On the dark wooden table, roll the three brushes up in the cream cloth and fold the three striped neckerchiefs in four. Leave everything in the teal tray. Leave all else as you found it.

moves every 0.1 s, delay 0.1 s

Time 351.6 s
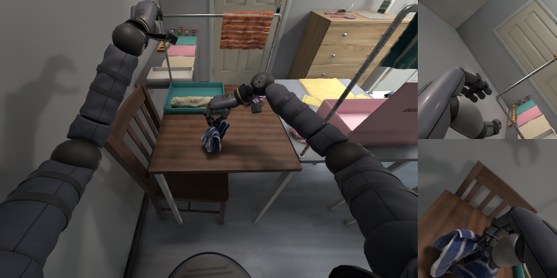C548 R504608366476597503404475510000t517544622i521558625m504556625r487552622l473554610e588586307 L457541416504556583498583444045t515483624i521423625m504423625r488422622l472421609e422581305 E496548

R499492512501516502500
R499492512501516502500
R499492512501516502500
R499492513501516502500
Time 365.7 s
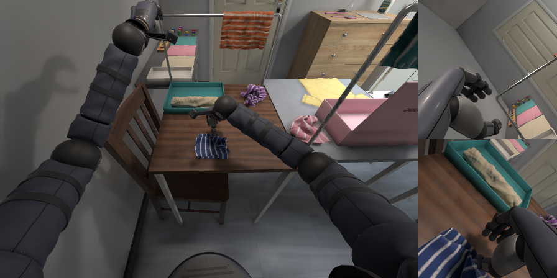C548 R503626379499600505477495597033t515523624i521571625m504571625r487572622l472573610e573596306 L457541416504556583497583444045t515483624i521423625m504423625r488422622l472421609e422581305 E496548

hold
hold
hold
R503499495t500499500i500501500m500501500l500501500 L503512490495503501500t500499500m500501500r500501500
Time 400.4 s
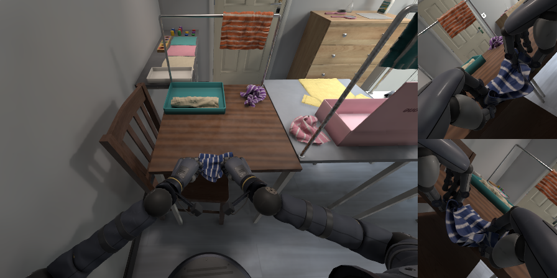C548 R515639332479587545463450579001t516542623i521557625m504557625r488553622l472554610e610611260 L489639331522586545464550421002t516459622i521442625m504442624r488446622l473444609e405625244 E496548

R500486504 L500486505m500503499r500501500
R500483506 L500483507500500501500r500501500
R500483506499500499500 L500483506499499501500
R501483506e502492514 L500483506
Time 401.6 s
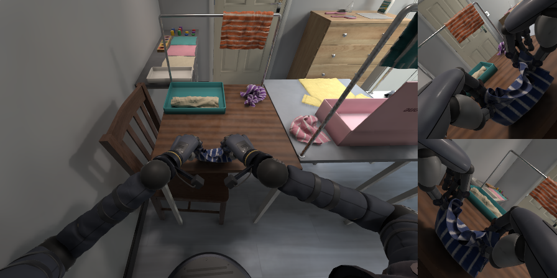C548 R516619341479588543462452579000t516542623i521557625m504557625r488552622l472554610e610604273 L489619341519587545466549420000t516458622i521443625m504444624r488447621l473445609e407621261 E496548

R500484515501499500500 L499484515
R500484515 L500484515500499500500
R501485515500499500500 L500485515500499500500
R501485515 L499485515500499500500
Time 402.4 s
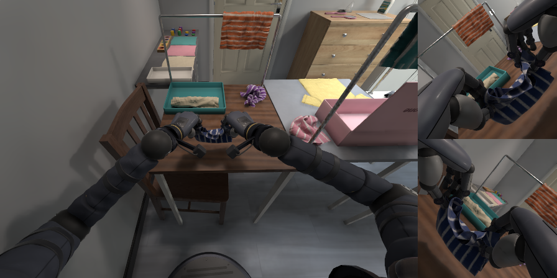C548 R516606355478588543460452578000t516542623i521557625m504557625r488552622l472554610e609597284 L489606355518588545469548418000t516458622i521443625m504444624r488447621l473445609e411615275 E496548

R500490519e497491511 L499490519501499500500
R500492520501500501500 L499492521
R500492520 L499492521501499500500
R500492521 L500492520
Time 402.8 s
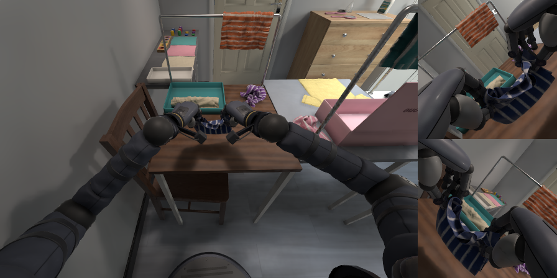C548 R516602363478587543461451578000t516542623i521557625m504557625r488552622l472554610e607594288 L488602363517587546470549418000t516458622i521443625m504444624r488447621l473445609e414612281 E496548

R500491521 L500492520501499499500
R500492520501500500500 L499492520
R500492520 L499491520501499500500
R501492520 L500491520
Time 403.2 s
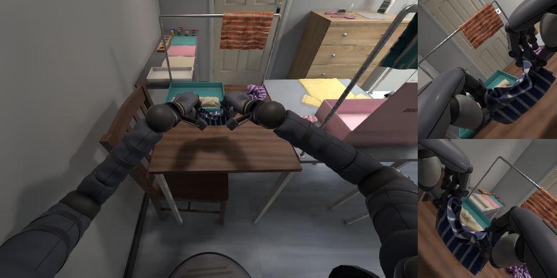C548 R516599372477587544460450577000t516542623i521557625m504557625r488552622l472554610e604592293 L488599372517587547471550418000t516458622i521443625m504444624r488447621l473445609e417608285 E496548

R501492519 L500492519500499500500
R500495512 L499496512
L499498504
hold
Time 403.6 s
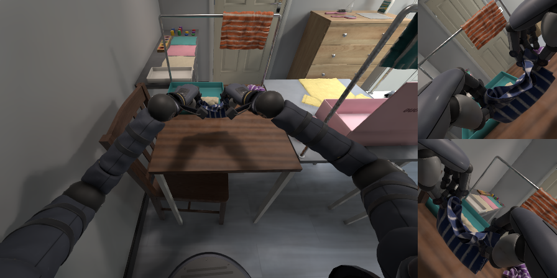C548 R516596379477587544460450577000t516542623i521557625m504557625r488552622l472554610e601589296 L488596378516587547472550418000t516458622i521443625m504444624r488447621l473445609e419605290 E496548

hold
hold
hold
hold
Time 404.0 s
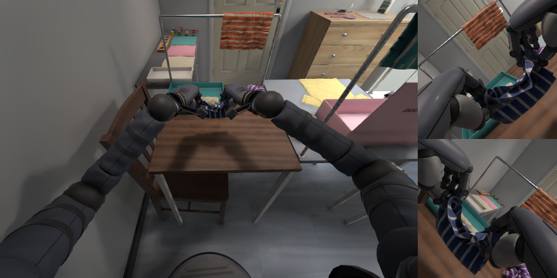C548 R516596379477587544461450577000t516542623i521557625m504557625r488552622l472554610e601589296 L488596378516587547472550418000t516458622i521443625m504444624r488447621l473445609e419605290 E496548

hold
R500501502 L500500502
R499504517501500500500 L499504517501500500500
R498507532502500501500 L498508532502500499500e505491510
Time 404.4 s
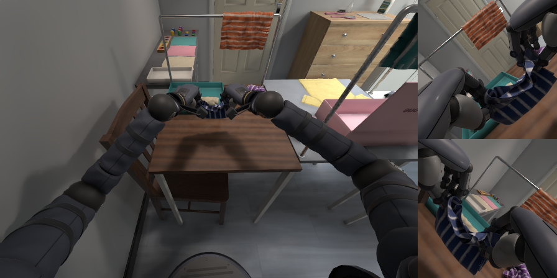C548 R516596380477587545461450577000t516542623i521557625m504557625r488552622l472554610e601590297 L488596380517587547472550418000t516458622i521443625m504444624r488447621l473445609e419605290 E496548

R498510540 L498510540
R498510541502500501500e483495514 L497510541502500499500
R498508540 L498508541
R499508540502500501500 L498508540502500500500
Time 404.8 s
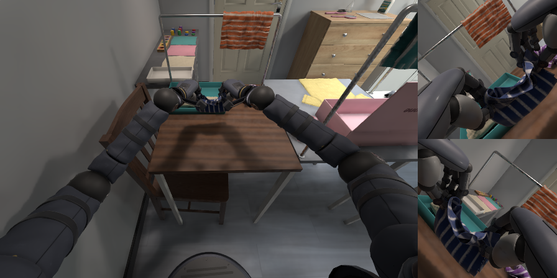C548 R515601397476585546461448576000t516542623i521557625m504557625r488552622l472554610e595589301 L487600396517585549473552419000t516458622i521443625m504444624r488447621l473445609e423601294 E496548

R498509540502500501500 L498509540503500500500
R498509540502500501500 L497510540
R497509541503500501500 L498509541502500499500
R498508538 L498508538502500499500
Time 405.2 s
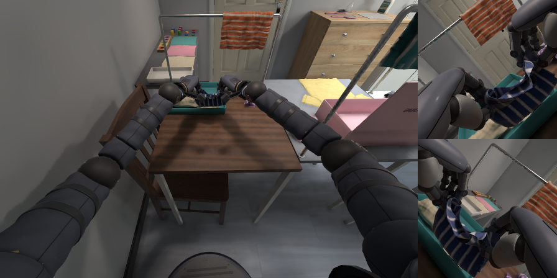C548 R514604414475584548462446575000t516542623i521557625m504557625r488552622l472554610e585585308 L486604414518584551472554421000t516458622i521443625m504444624r488447621l473445609e430594301 E496548

R499504523 L499505523502499499500
R500500508 L499501508
R500499500501501500500
hold
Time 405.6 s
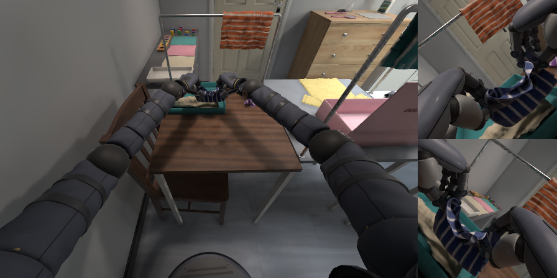C548 R514606422475583549462445574000t516542623i521557625m504557625r488552622l472554610e577581313 L486606422519583553474556421000t516458622i521443625m504444624r488447621l473445609e437586305 E496548

R500500500
hold
hold
hold
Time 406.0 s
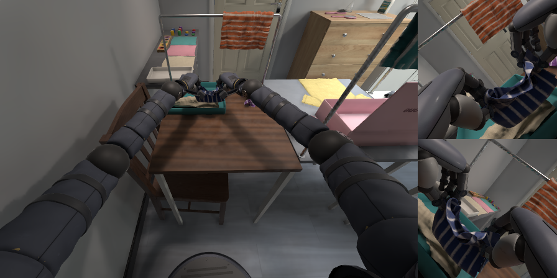C548 R513606422475583550462444574000t516542623i521557625m504557625r488552622l472554610e576582312 L486606422518583553474556421000t516458622i521443625m504444624r488447621l473445609e437586305 E496548

Re495510498
Re491516496
Re489517496
Re489515496
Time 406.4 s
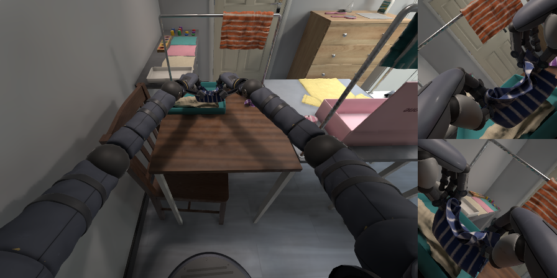C548 R514606422475583550462444574000t516542623i521557625m504557625r488552622l472554610e575585312 L486606422518583553474556421000t516458622i521443625m504444624r488447621l473445609e437587305 E496548

Re487515496
Re486513496
hold
Re495505499
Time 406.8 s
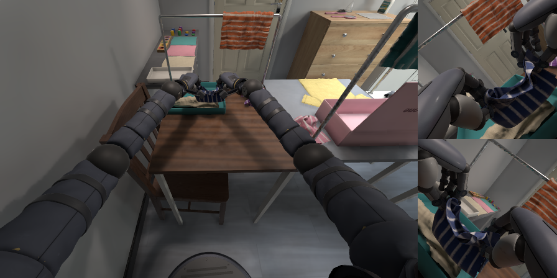C548 R513606422475583550462444574000t516542623i521557625m504557625r488552622l472554610e569591310 L486606422518583553474556421000t516458622i521443625m504444624r488447621l473445609e437587305 E496548

hold
hold
hold
hold
hold
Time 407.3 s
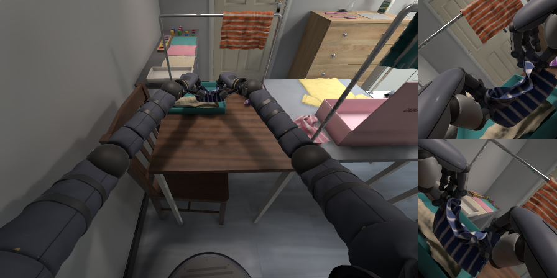C548 R513606422475583550462444574000t516542623i521557625m504557625r488552622l472554610e568592310 L486606422518583553474556421000t516458622i521443625m504444624r488447621l473445609e437586305 E496548

hold
Le507505498
Le512509497
Le514510496
Le514508497
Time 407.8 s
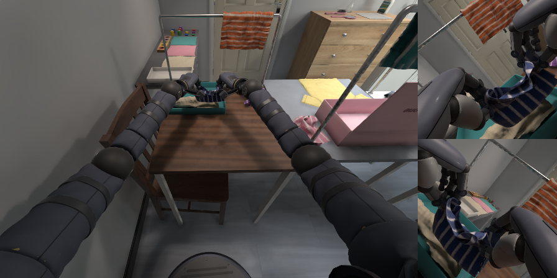C548 R513606423475583550462444574000t516542623i521557625m504557625r488552622l472554610e568592310 L486606422519583553474556421000t516458622i521443625m504444624r488447621l473445609e440588305 E496548

Le515507497
Le513506497
hold
hold
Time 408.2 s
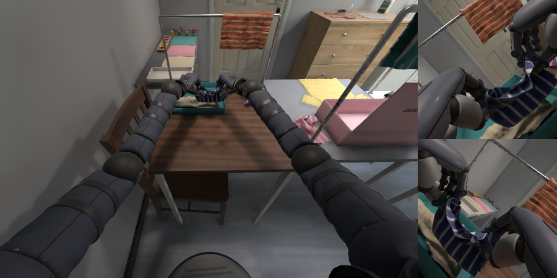C548 R513606422475583550462444574000t516542623i521557625m504557625r488552622l472554610e568592310 L486606422519583553474556421000t516458622i521443625m504444624r488447621l473445609e445592303 E496548

hold
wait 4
B501500500
B508500500
B521500500
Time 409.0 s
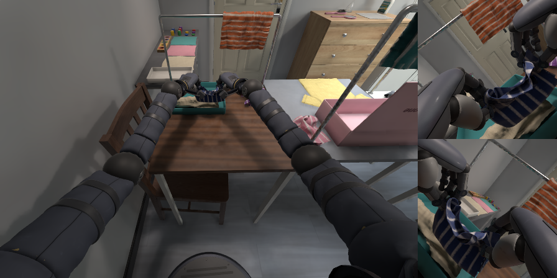C548 R513606423475583550462444574000t516542623i521557625m504557625r488552622l472554610e568592310 L486606422518583553474556421000t516458622i521443625m504444624r488447621l473445609e446592303 E496548

B535500500
B546500500
B554500501
B558500501
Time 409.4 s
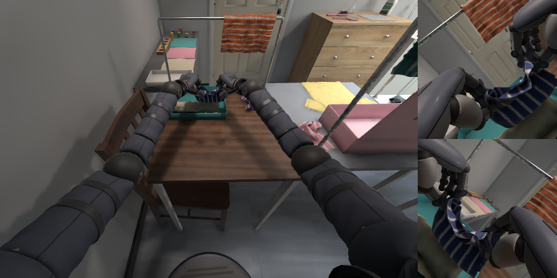C548 R513606423475583550462444574000t516542623i521557625m504557625r488552622l472554610e568593310 L486606422518583553474556422000t516458622i521443625m504444624r488447621l473445609e446592303 E496548

B557500500
B553500500
B546500500
B535500500
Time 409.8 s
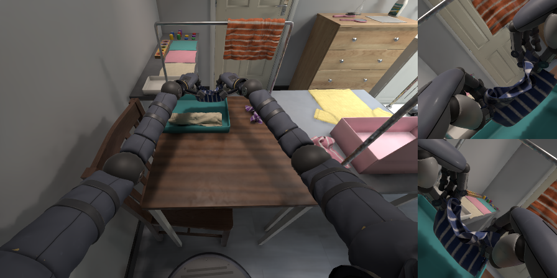C549 R514607422475583550462444574000t516542623i521557625m504557625r488552622l472554610e568592309 L486606422518583553474556421000t516458622i521443625m504444624r488447621l473445609e446592303 E496548

B522500500
hold
hold
hold
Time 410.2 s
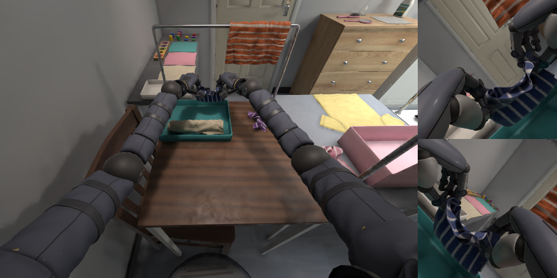C549 R514607422475583549462445574000t516542623i521557625m504557625r488552622l472554610e568592308 L486607422518583552474556421000t516458622i521443625m504444624r488447621l473445609e446592302 E496548

hold
hold
hold
hold
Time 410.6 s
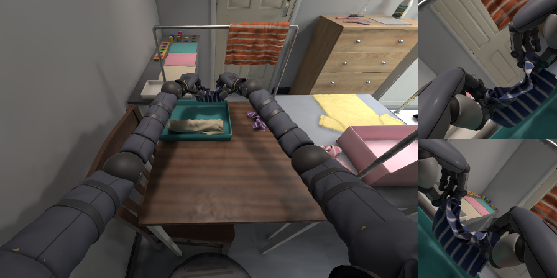C548 R513606422475583550462444574000t516542623i521557625m504557625r488552622l472554610e568592309 L486606422518583553474556421000t516458622i521443625m504444624r488447621l473445609e446592303 E496548

hold
hold
hold
hold
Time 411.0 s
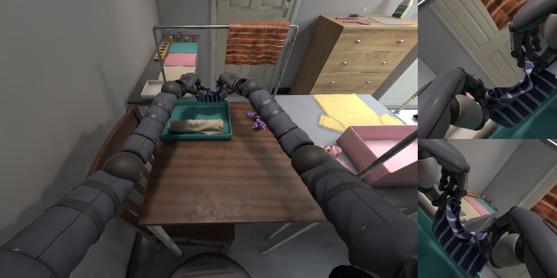C548 R513606423475583550462444574000t516542623i521557625m504557625r488552622l472554610e568592310 L486606422518583553474556421000t516458622i521443625m504444624r488447621l473445609e446592303 E496548

hold
hold
Le492497502
Le485493504
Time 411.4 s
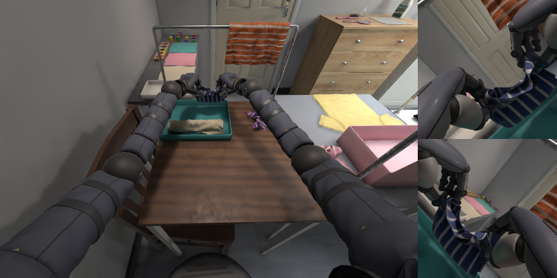C548 R513606423475583550462444574000t516542623i521557625m504557625r488552622l472554610e568592310 L486606422518583553474556421000t516458622i521443625m504444624r488447621l473445609e446592303 E496548

Le483491504
Le484490504
Le484488505
Le485487505
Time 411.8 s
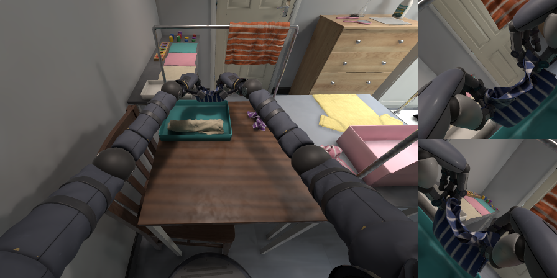C548 R514606422475583550462444574000t516542623i521557625m504557625r488552622l472554610e568592310 L486606422518583553474556422000t516458622i521443625m504444624r488447621l473445609e439588305 E496548

Le487486505
Le489486504
Le490485504
Le490483504
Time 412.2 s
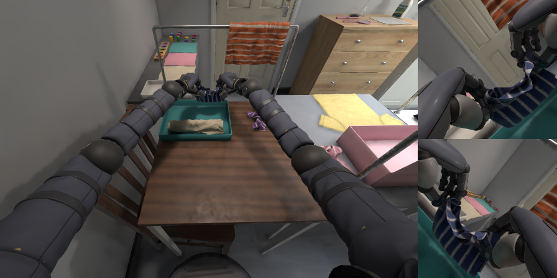C548 R513606422475583550462444574000t516542623i521557625m504557625r488552622l472554610e568592310 L486606422518583553474556421000t516458622i521443625m504444624r488447621l473445609e434582307 E496548

Le492483505
Le494483504
Le495483504
R500501500 L500501501e498486502
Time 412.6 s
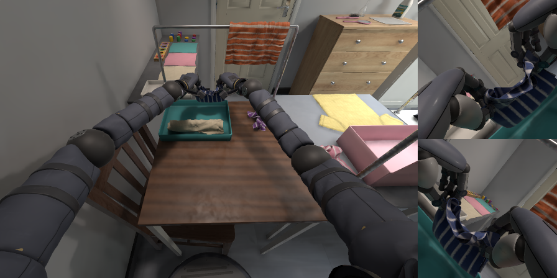C548 R514606422475583550462444574000t516542623i521557625m504557625r488552622l472554610e568592310 L486606422518583553474556421000t516458622i521443625m504444624r488447621l473445609e430576308 E496548

R500506503501500501500 L500506503501500500500e505496503
R500510507502500501500 L500510506502499500500
R500513508502500501500 L500512507502499499500
R500511507502500501500 L501512507502499499500
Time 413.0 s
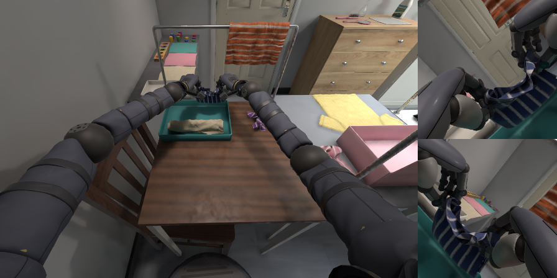C548 R513609424474582551463443573000t516542623i521557625m504557625r488552622l472554610e567592310 L486608424518582554474557422000t516458622i521443625m504444624r488447621l473445609e432573309 E496548

R500511507502500501500 L500511507503499500500
R500511507502500501500 L501512507503499500500
R500512507502500501500 L500512507502499499500
R501513506502500501500 L500512506502499499500
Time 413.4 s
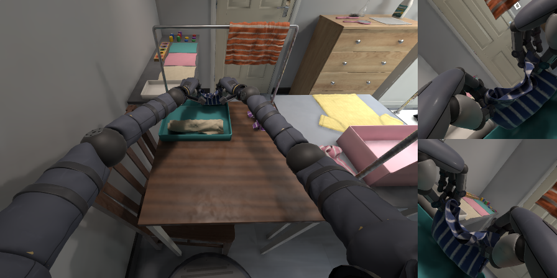C548 R513613427473580553464440571000t516542623i521557625m504557625r488552622l472554610e564591311 L486614427518580557476560424000t516458622i521443625m504444624r488447621l473445609e439577309 E496548

R501514503 L500514503501499500500
R500514501 L501516501
R500515500 L500517500
R501514499 L500517497499500500500e523502497
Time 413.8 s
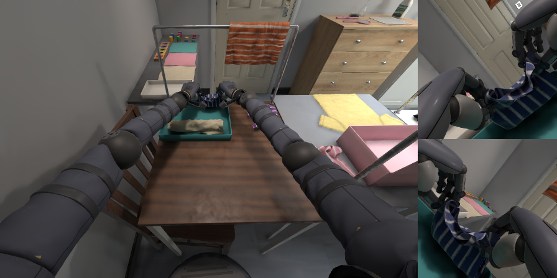C548 R513619429472579555464439570000t516542623i521557625m504557625r488552622l472554610e561591311 L486619428518579559477561424000t516458622i521443625m504444624r488447621l473445609e448578309 E496548

R500510495499500499500 L502516493497500501500e497507498
R499506491498500498500 L500504493e473511499
R499505490497500498500 L497498493498501501500e469511498
R500505490497500499500e511505496 L497499491498501501500e474510497
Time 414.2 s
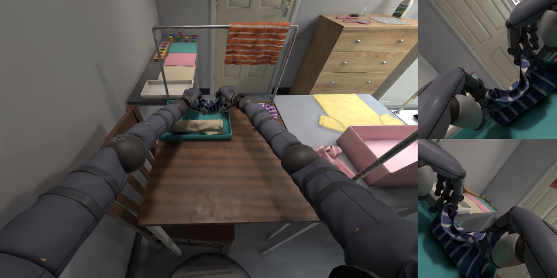C548 R513624427473580554464440571000t516542623i521557625m504557625r488552622l472554610e561593310 L486626426517581557477559423000t516458622i521443625m504444624r488447621l473445609e448581308 E496548

R500506490497500499500 L500504490497501501500e481508497
R501505490497500499500 L501505490497501501500e485505497
R500506490497500499500 L500506491498502501500
R500506491498500499500 L499507491498502500500
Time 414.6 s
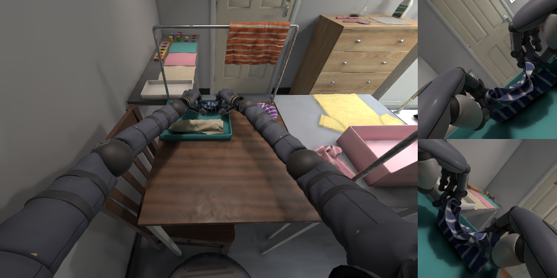C548 R513627423474583550463444574000t516542623i521557625m504557625r488552622l472554610e565596308 L486627422517583553474556421000t516458622i521443625m504444624r488447621l473445609e439584307 E496548

R500507491498500499500 L499508491497502500500
R500506492498500499500 L501507491
R500507492498500499500 L500506491498501501500
R500506492498500499500 L500507491498501501500
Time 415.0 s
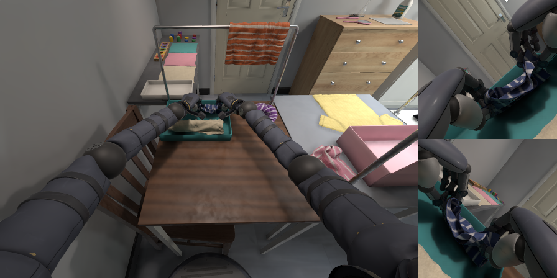C548 R513630419476585547462447576000t516542623i521557625m504557625r488552622l472554610e567599306 L486630419518585550472553420000t516458622i521443625m504444624r488447621l473445609e435586305 E496548

R500506492498500499500 L500506493498501501500
R500506493498500499500 L500506493497501501500
R500506493498500499500 L500505493
R500506493498500499500 L500505494498500501500
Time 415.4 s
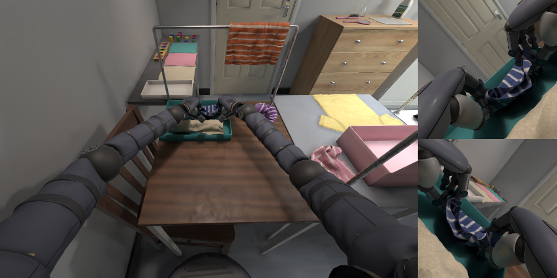C548 R513633416477586545461450577000t516542623i521557625m504557625r488552622l472554610e568602304 L486633415517587547470550419000t516458622i521443625m504444624r488447621l473445609e432587305 E496548

hold
Rt500506498i500495499 L500500499
Rt500505499
Rt500504499i500496499m500498500
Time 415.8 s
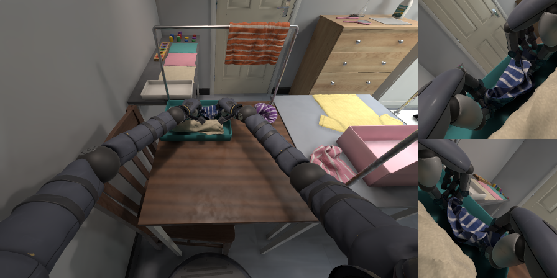C548 R513634414478587543461451578000t516542623i521557625m504557625r488552622l472554610e569603303 L486634413516588545470548418000t516458622i521443625m504444624r488447621l473445609e431587304 E496548

Rt500502499r500499500l500499500
hold
Rt500503499
hold
R500500499t500503499
R501500498t499500500i500499500r500502500l500502500 L499500498
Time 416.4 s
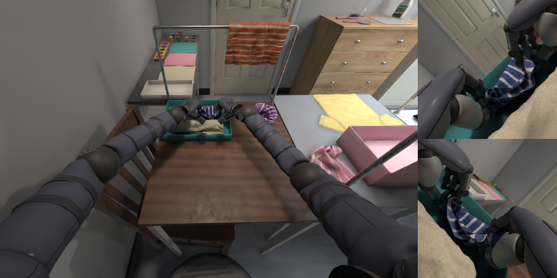C548 R513634414478587543461451578001t516541623i521556625m504556625r488551622l472553610e569603303 L486634413517588545470548418000t516458622i521443625m504444624r488447621l473445609e431587304 E496548

R502501497t499495501i500503500m500503500r500508500l500507500 L499500497499500500500t501494498i500507498m500501500
R502500496t499493501i500504500m500504500r500509500 L499500496t500499500i500503499m500499500r500497500l499497500
R501500496t500491501i500506500m500506500r500509500l500509500 L500499496499500500500t500507502i500497500m500495501r500492500l499492500
R501499496499500500500t500494500 L500498496498501501500t499510502i500495500m500494501r500491500l499491500
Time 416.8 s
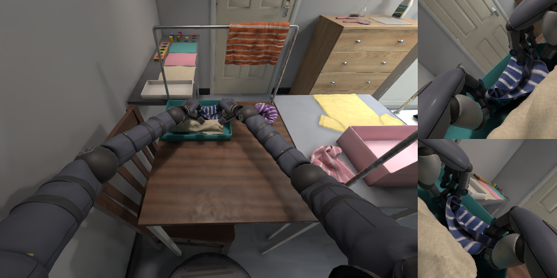C548 R514634413478587543461451578007t515537624i521559625m504558625r488558621l472559610e570604302 L486634412516588545470548417000t516458622i521443625m504444624r488447621l473445609e430588304 E496548

R501497496t500495500i500504500m500504500r500505500l500506500 L499497496497502501500t499513502i500493501m500493501r500491500l500493500
R501496496500500499500r500503500 L499496496t500508500i500495500l501495500
R501497495499500499500t500496500i500503500m500504500r500504500l500504500 L499497495498501501500t500506500i500496500m500496500r500495500l501495500
R500497495 L500497495498502501500t500502500l500496500
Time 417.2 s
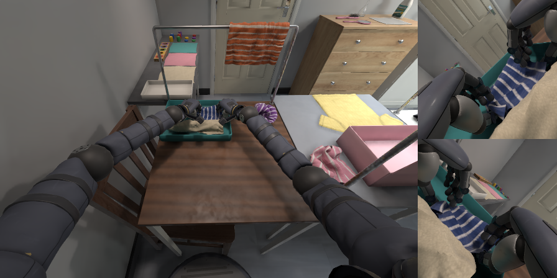C548 R515634411478588543460452578019t515530624i521564625m504563625r488564622l473566610e571605301 L485633411516589542468545416019t515470624i521436626m504436625r488436621l472435609e427586304 E496548

R501497495i500503500m500503500r500502500l500502500 L498496495497501501500t500502500i500497500m500498500r500497500l500497500
R501497493r500501500 L498496493497501501500
R502495492t500499500r500501500l500502500 L498494492497500501500t500501500m500498500l500498500
R502494491r500501500 L498494492497500501500m500499500
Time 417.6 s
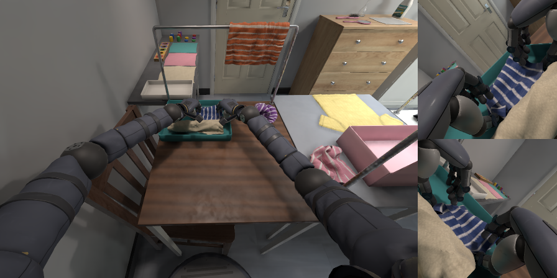C548 R515632408479588542460453579025t515527624i521567625m504567625r488567622l473569610e572606299 L485632408515591538466541415025t515473624i521433625m504433625r487432621l473431609e424583304 E496548

R502495491t500498500i500501500m500501500r500502500 L497493492497500501500t500501500i500499500m500499500r500499500
R501495492r500501500 L497494491497500501500t500501500m500499500
R501493493i500501500m500502500r500501500l500501500 L497493493498500501500t500502500i500499500r500499500l500499500
R503489495502501501500 L496488496498498501500i500499500m500499500r500499500e492491500
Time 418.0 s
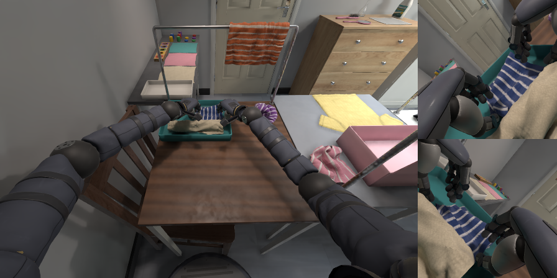C548 R516630405479588542460453579027t515526624i521568625m503568625r488569622l473570610e575608297 L484630405514593535465537414027t515474624i521432625m504432625r487432621l473430609e420582304 E496548

R505486497503502502500t500499500i500501500r500501500l500502500 L495484498499497500500i500498500m500499500r500499500l500498500e492490501
R505485498503502502500r500501500 L494483498499497500500i500499500m500499500r500499500
R505485498504502501500t500498500i500502500m501501500r500502500 L494484498499497500500t500501500i500499500m500498500r500498500
R504486498504502501500 L495483498499497500500r500499500
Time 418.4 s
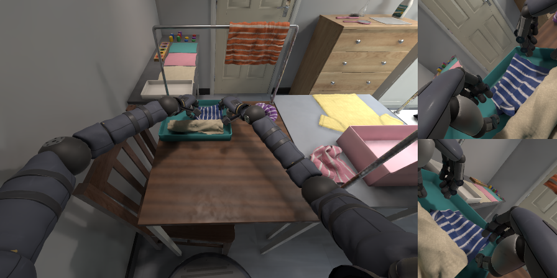C548 R517624404478586545463449578029t515525624i521569625m503569625r488570622l473572610e577609295 L481624403512594533468535412030t515475624i521430625m504431625r487430622l473428609e416578304 E496548

R505485500504503502500m500501500l500501500 L494484500500497501500t500502500i500499500r500499500l500499500
R507484503504503502500m500501500 L494483502501498500500
R507484505504503502500t500499500i500501500m500501500r500501500 L495482505502498499500i500499500m500499500r500499500l500499500
R507484505505504502500 L495482506503498499500i500499500
